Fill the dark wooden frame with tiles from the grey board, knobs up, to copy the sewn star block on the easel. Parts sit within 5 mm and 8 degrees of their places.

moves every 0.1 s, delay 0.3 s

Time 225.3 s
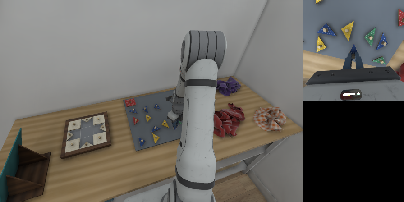C544 R536681383500600500579499561011e530542335

R443500504500498500500
R444500504500498500500
R444500505500498501500
R444500505
R443500505500498501500
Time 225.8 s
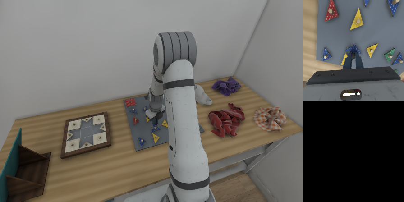C544 R503680386501600500577499564011e513544335

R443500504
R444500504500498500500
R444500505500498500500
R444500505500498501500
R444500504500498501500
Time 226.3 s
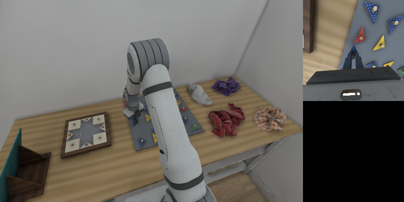C544 R475680388500600500575500566011e497549335

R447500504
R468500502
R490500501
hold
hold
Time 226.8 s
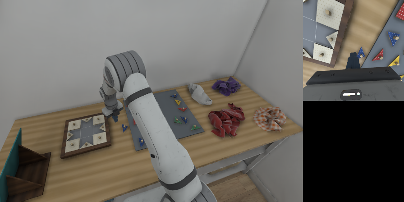C544 R442680391500600500573500569000e481558335

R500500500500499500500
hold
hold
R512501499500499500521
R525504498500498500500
